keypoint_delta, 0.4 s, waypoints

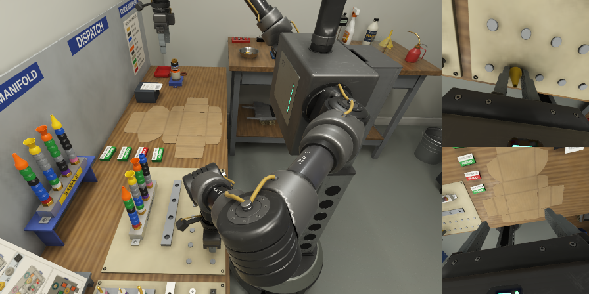R -215 331 1015, 0 100 0, -4 0 100, 110. L -10 712 379, 0 100 0, 1 0 100, 24. Base. Camera 726, 1 65 76, 100 -2 0

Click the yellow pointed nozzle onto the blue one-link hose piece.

L422403569500501492500501508 B500500500
